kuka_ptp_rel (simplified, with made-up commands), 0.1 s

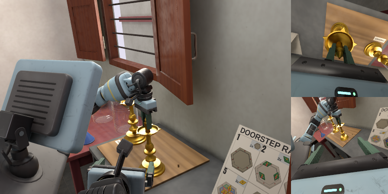R joints 102 36 -24 130 -83 68 18, 405 -57 361, 20 94 -28, 96 -24 -11, 110. L joints 146 61 -86 92 -78 113 -123, 504 398 237, -1 0 -100, -39 92 0, 24. Torso joints 296. Base. Camera 420 -587 718, 9 94 -34, 99 -12 -9

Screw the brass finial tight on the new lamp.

R: PTP_REL {A1 0.41, A2 -0.07, A3 0.03, A4 -0.10, A5 0.10, A6 0.12, A7 0.18}
L: PTP_REL {A1 1.34, A2 -0.06, A3 -1.41, A4 -0.08, A5 0.48, A6 -0.26, A7 -11.75}
L: GRIP(14.3)
SET_torso({t1 -1.8})
